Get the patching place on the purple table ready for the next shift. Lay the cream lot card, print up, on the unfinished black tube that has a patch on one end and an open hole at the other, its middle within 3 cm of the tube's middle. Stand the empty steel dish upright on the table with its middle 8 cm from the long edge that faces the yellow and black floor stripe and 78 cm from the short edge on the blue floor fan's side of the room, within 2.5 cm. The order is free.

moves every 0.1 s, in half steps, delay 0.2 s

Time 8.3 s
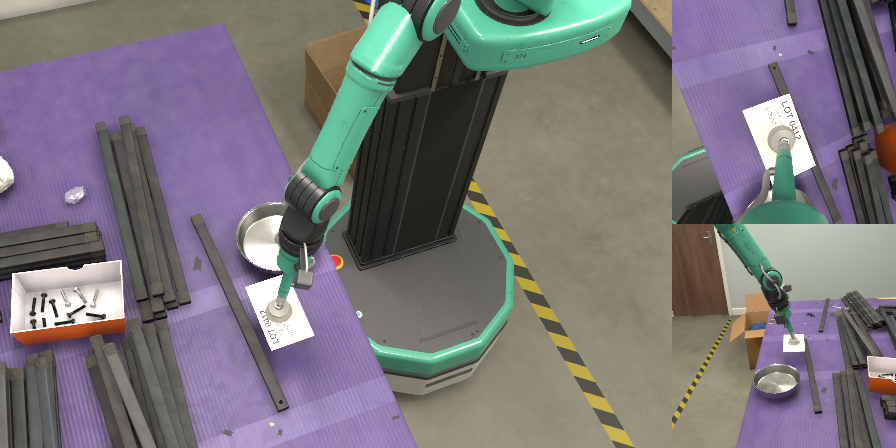C556 R491804408482595476403479486000e536679463

R452566523499496502500
R478566511
R491550504
R499534502
R500522500
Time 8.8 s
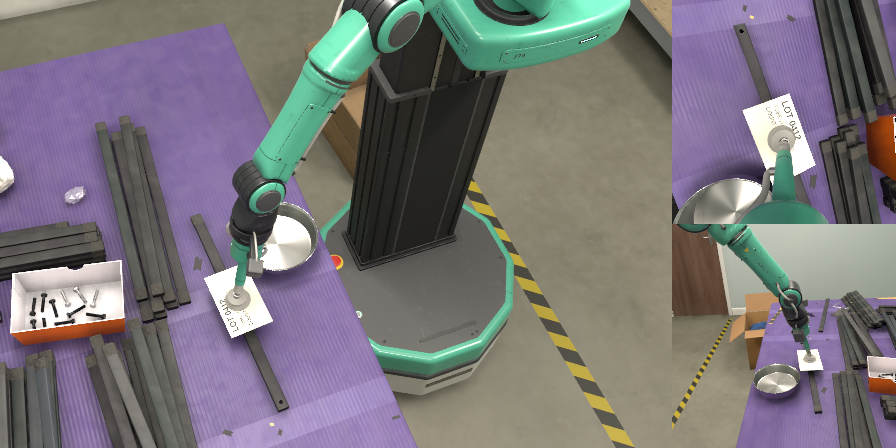C556 R477816416485596475404480481000e529692467

R501512498
R503510499
hold
hold
R502504501500500500530
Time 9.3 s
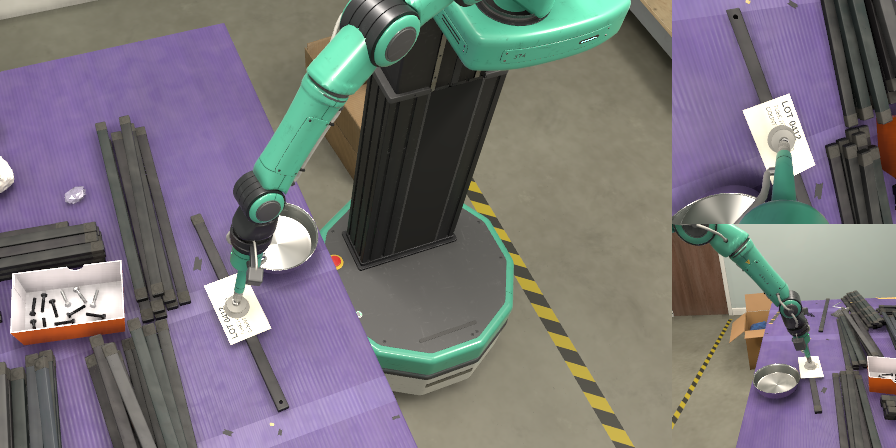C556 R476821416484595475404479482000e529698467

hold
hold
hold
R502502501
R505496503
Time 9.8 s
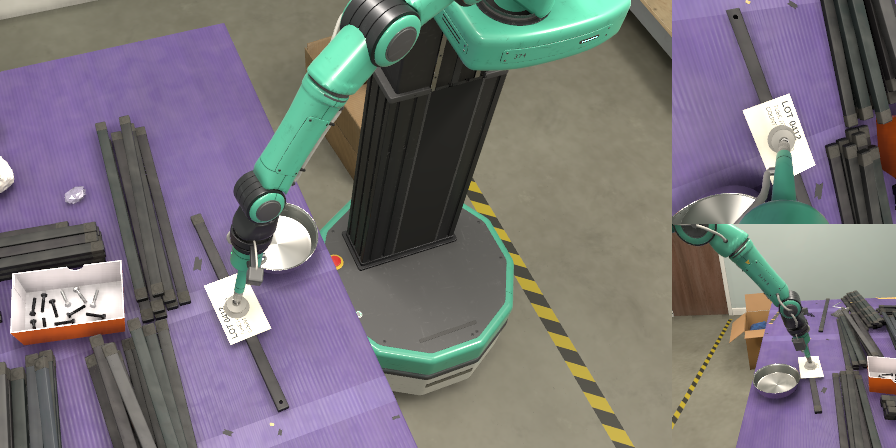C556 R476821416484595475404479482040e529698467

R506488505
R509480509
R511472514
R510456516499510506500
R509444518495518513500
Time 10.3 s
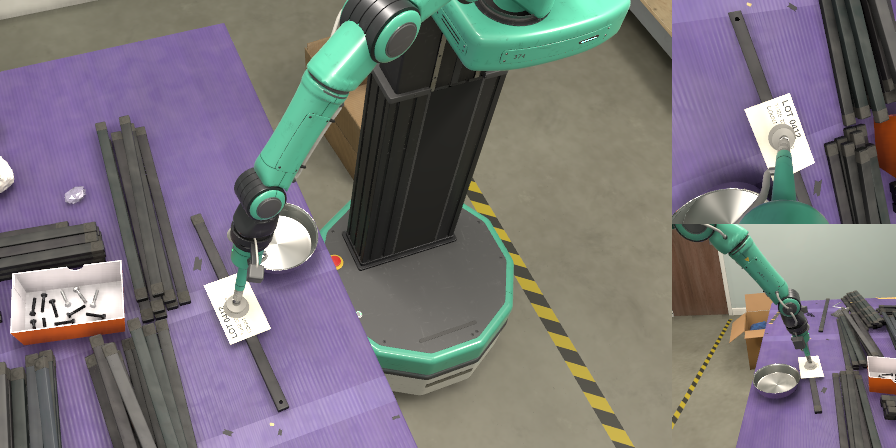C556 R477819417484595475404479482040e529693468

R517440524492524516500
R523446539488526514500
R530454556485526512500
R537466573484524510500
R544482586485520508500
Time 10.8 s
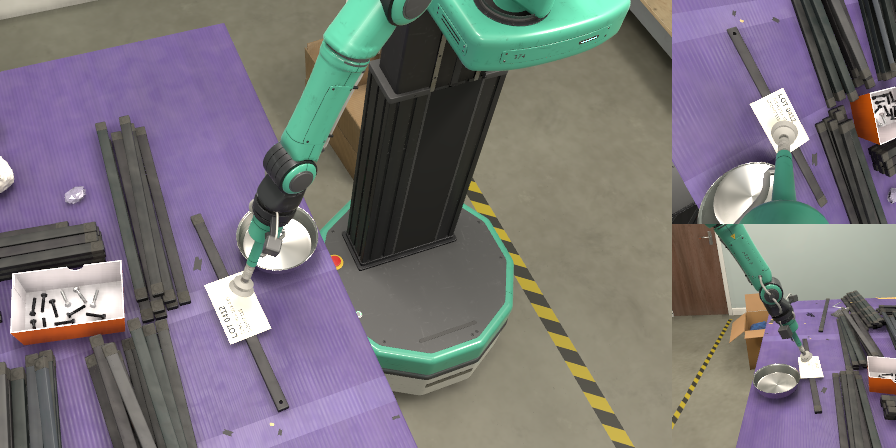C556 R481805424469591473405468501040e535674470

R545498586488518505500
R541510582493514505500
R538514574495512504500
R531516561498510504500
R525516547498506504500
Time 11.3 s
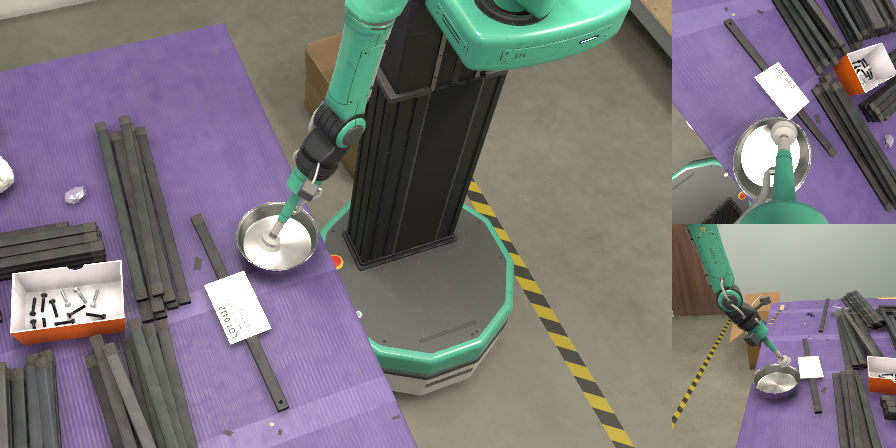C556 R492803445458585469409463520040e536668478

R514510525
R506504510500502500500
R500498500
hold
hold
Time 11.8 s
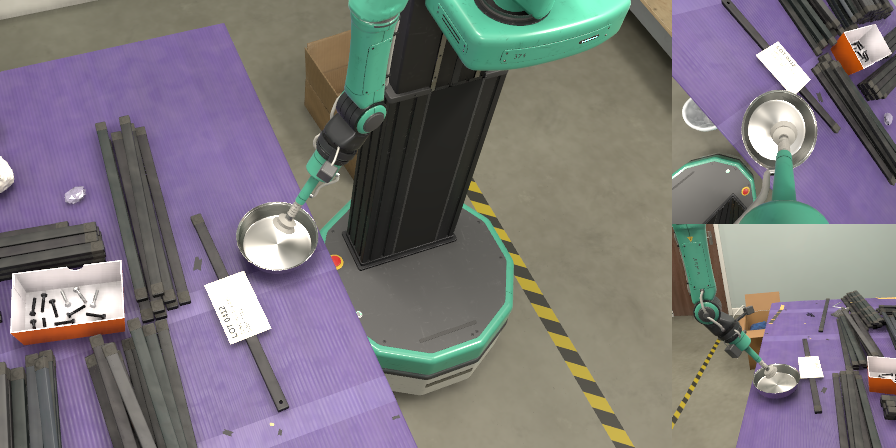C556 R497806453456584469411462524040e535670479

hold
R501500498
hold
R501500498
R501500498
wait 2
R497520496506500492500
R493540492511500483500
R491546491512500481500
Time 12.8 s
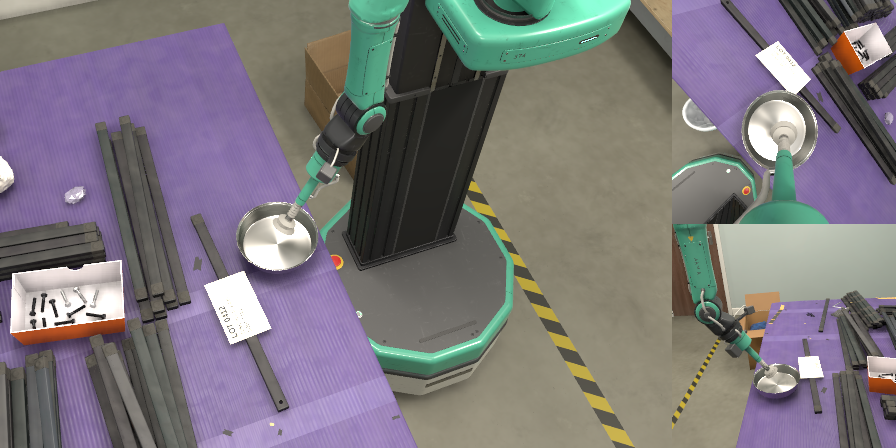C556 R497807453456585470411462524040e535671479

R490544493510500485500
R490536493
R489526490
R491520491
R492516494
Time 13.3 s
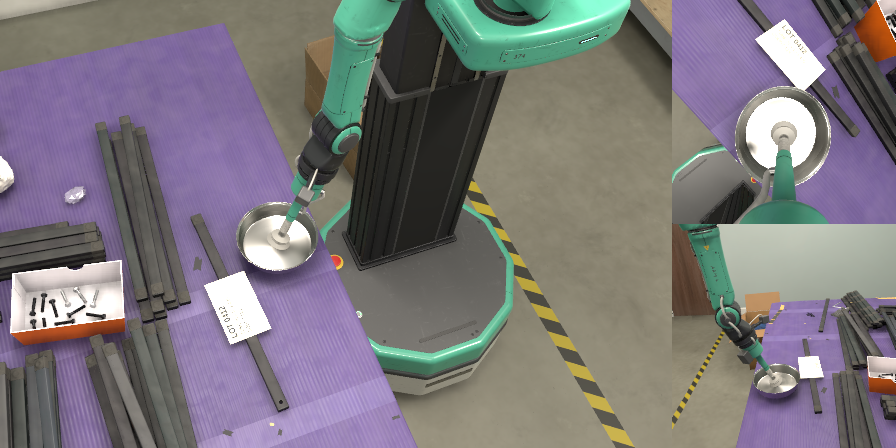C556 R494817450467591477407471521040e531678477

R496510498
hold
R502502501
R502502501500498500460
hold
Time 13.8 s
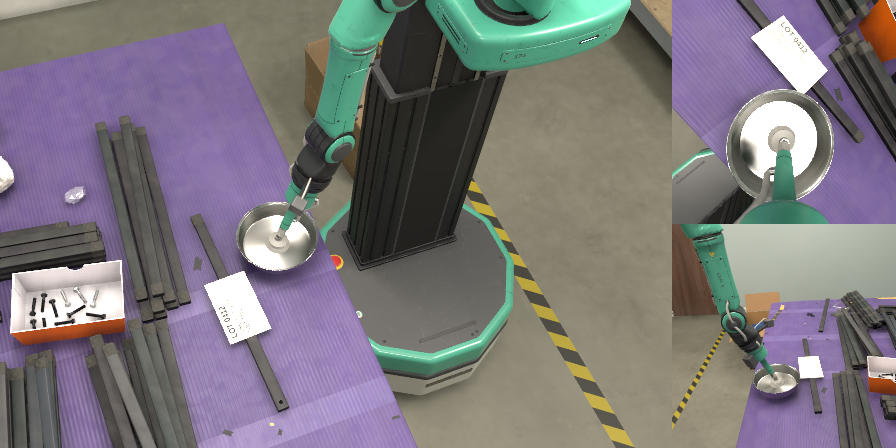C556 R492820449467591477407471521040e531681476

hold
hold
R500502500
hold
hold
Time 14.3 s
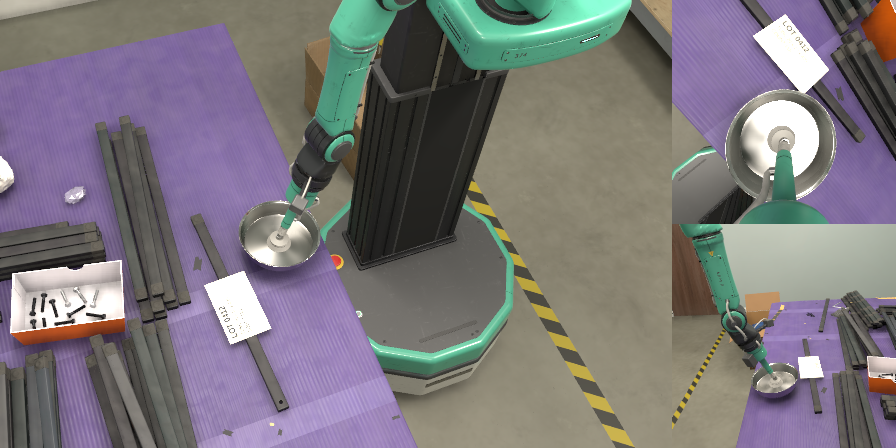C556 R492819450468592477406472521000e531681476

hold
R500484491500498500500
R506464480505496496500
R517450455505490494500
R529450434506484492500
